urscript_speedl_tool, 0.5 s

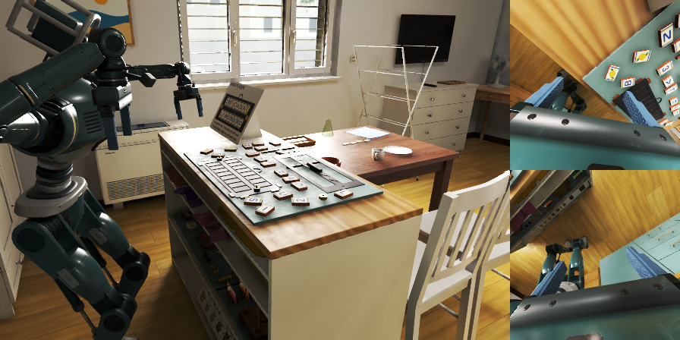R -317 225 814, 0 100 0, 7 0 -100, 110. L -300 350 1632, 14 98 -16, 88 -20 -43, 110. Base. Camera 522, 0 36 93, 100 0 0

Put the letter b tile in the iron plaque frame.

speedl(in_tool([0.000, 0.000, 0.000, 0.00, 0.00, 0.00]), a=5) # right
rq_move(0) # right
speedl(in_tool([-0.010, 0.041, 0.122, -0.01, -0.25, -0.42]), a=5) # left
rq_move(0) # left
set_base([0.000, 0.000, 0.000])
